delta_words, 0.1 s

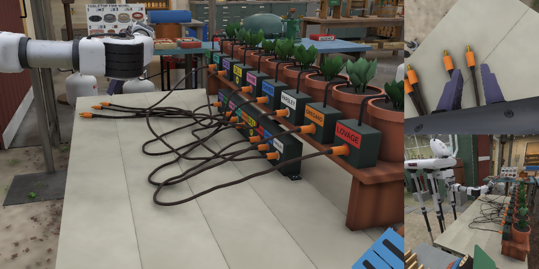R -298 328 1276, -49 84 22, 39 -1 92, 27. Base. Camera 388, 0 36 93, 100 0 0

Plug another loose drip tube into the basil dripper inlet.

R left 15 down 20 away 5 tipright 1 B500500500
